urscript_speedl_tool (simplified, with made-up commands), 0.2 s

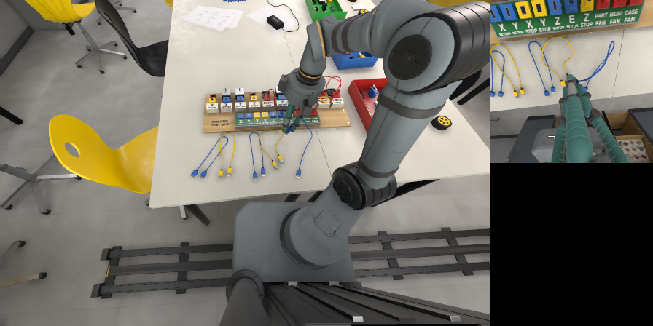R 155 556 427, -7 100 -6, 77 9 64, 20. Base. Head 0 63. Camera 699, 0 89 45, 100 0 0

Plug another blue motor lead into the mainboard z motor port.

speedl(in_tool([0.114, 0.050, 0.004, -0.49, 0.00, 0.51]), a=5)
rq_move(254)
set_base([0.000, 0.000, 0.00])
set_head([0.00, 0.00])
